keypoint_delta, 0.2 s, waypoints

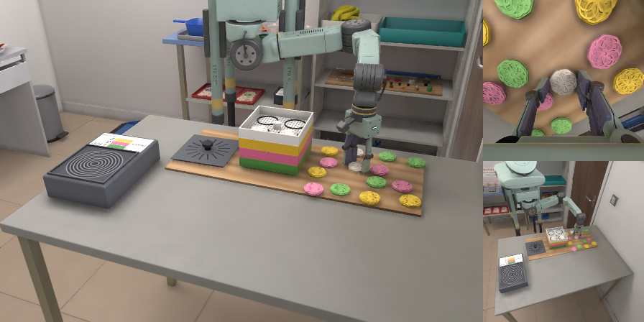R 313 624 1100, 0 100 0, -52 0 85, 49. Base. Camera 656, -1 49 87, 100 2 0

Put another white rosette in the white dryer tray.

R500492500497500505501500497 B500500500
